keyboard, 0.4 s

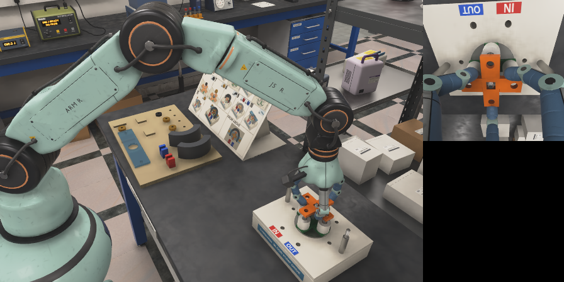R 229 564 534, 6 100 0, 5 0 100, 57, tips 0 -32 145, 26 11 144, -43 22 147. Base. Camera 691, -2 58 82, 100 3 0

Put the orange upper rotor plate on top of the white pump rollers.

> f5 x15
